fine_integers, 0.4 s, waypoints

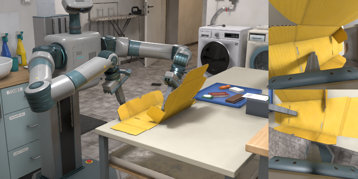R 451 -101 45, 0 40 -92, 0 -92 -40, 0. L 584 50 16, 0 -59 -81, -1 -81 59, 0. Base. Camera 1411 -1330 570, -57 78 -28, 81 59 0
45080,-10122,4498,-27271,48,-36,0,58364,4990,1641,25166,-130,62,0,0,0,0

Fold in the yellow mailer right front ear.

50543,-16021,4404,-27879,74,91,3,58237,4936,577,25294,-116,-32,14,2,4,2
